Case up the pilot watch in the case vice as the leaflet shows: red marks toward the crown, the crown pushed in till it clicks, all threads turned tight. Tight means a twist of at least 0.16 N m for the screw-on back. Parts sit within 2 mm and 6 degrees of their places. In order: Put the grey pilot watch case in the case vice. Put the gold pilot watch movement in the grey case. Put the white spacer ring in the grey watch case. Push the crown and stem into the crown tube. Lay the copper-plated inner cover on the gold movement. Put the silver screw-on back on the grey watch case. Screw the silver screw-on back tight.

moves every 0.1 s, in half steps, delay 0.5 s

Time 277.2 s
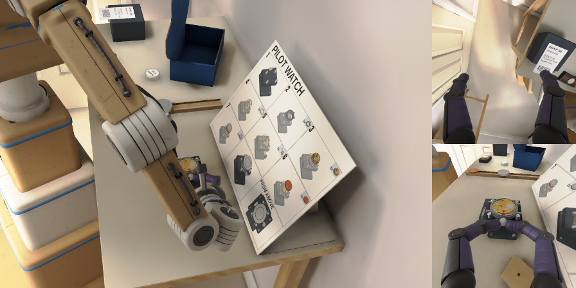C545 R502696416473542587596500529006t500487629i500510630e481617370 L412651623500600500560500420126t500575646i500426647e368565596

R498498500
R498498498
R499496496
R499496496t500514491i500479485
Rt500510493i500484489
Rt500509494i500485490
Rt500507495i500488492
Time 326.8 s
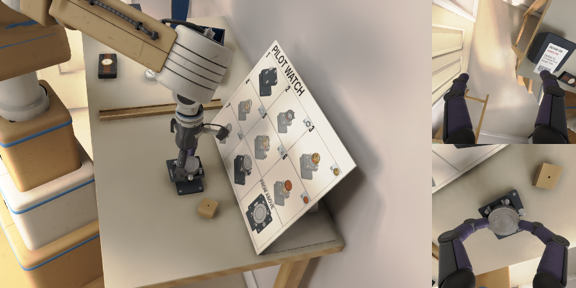C545 R499694423500600500476500403047t500467634i500531632e500591380 L412652623500600500560500420126t500575646i500426647e368565596

R496500501500520500500
R496500501
hold
hold
R496500501500508500500
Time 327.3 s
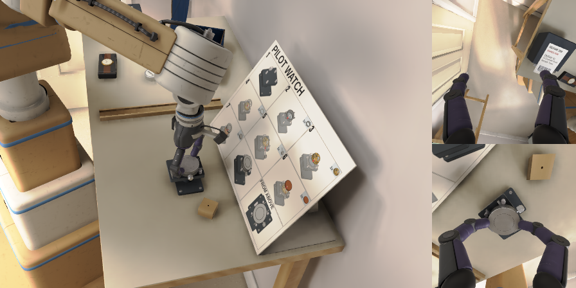C545 R499693423500600500455500411046t500468633i500531632e499591380 L412652623500600500560500420126t500575646i500426647e368565596

R496500501500514500500
R496500501500518500500
R496500501500518500500
R498502500500514500500
R498502500
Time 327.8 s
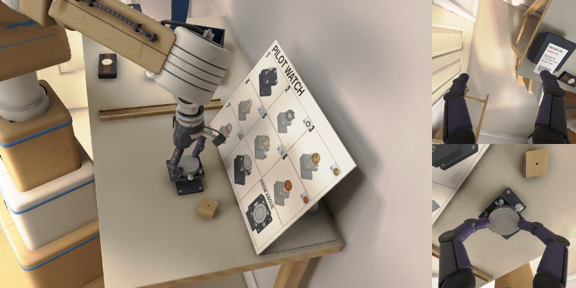C545 R499693423500600500448500415046t500468633i500531632e499591380 L412652623500600500560500420126t500575646i500426647e368565596

hold
hold
R498502498500510500500
R498502498500518500500
R498502498500522500500
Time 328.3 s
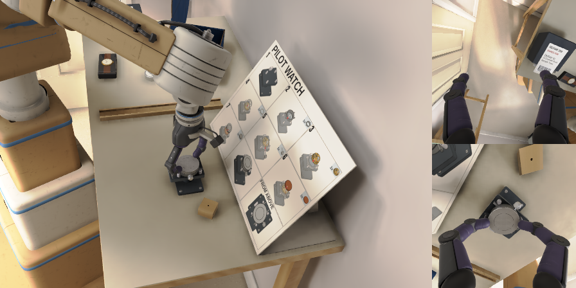C545 R499693424500600500439500421046t500468633i500531631e499591380 L412652623500600500560500420126t500575646i500426647e368565596

R498502498500520500500
R500502498500514500500
hold
hold
Rt500511496i500482493
R500500498t500504499i500494498
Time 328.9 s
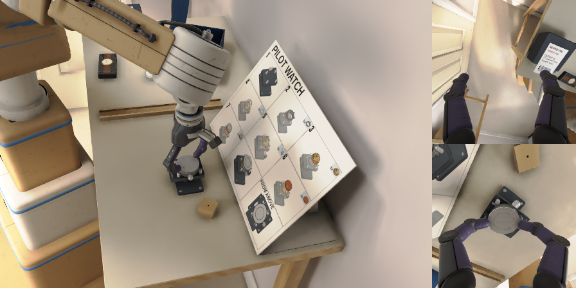C545 R499693424500600500434500425046t500468633i500531631e499591380 L412652623500600500560500420126t500575646i500426647e368565596

R500496498t500499501i500501500
R500490498t500496505i500503502
R498476498t500494507i500505505
R496460499t500497504i500505505
R490438497t500491508i500509512
R481422494t500489507i500509510
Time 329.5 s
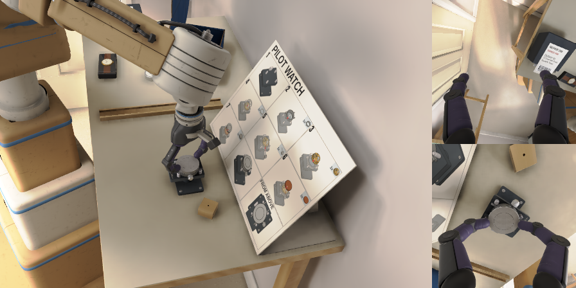C545 R499693424500600500430500429046t500468633i500531631e499592379 L412652623500600500560500420126t500575646i500426647e368565596

R464420488i500510508e493464481
R448428485
R439444484
R450464486
R473484491
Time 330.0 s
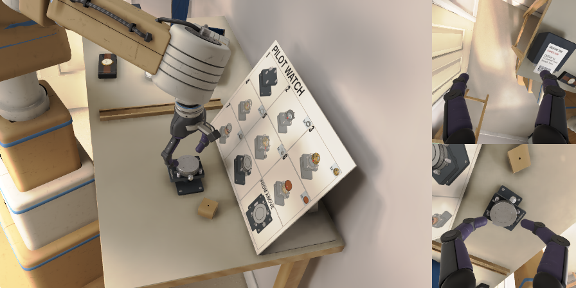C545 R499687424500600500429500430057t500463639i500537636e498588377 L412652623500600500560500420126t500575646i500426647e368565596

hold
hold
hold
R496498499
hold
